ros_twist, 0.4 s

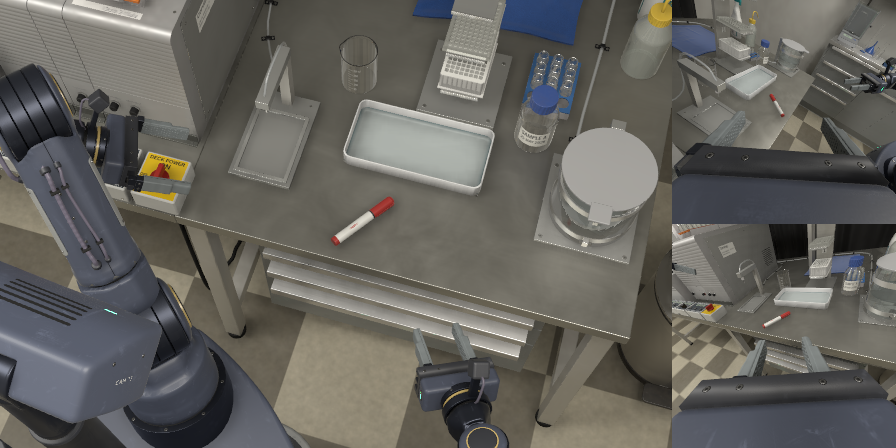R 444 35 889, 24 89 -39, 95 -30 -12, 50. L 223 463 951, 83 -41 -38, -34 -91 25, 110. Camera 112 -329 2263, 19 39 -90, 88 -47 -2

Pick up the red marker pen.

right_twist: {linear: {x: -0.019, y: 0.175, z: -0.040}, angular: {x: -0.23, y: 0.16, z: -0.62}}
right_gripper: {position: 0.050}
left_twist: {linear: {x: 0.001, y: 0.001, z: 0.000}, angular: {x: 0.00, y: 0.00, z: 0.00}}
left_gripper: {position: 0.110}
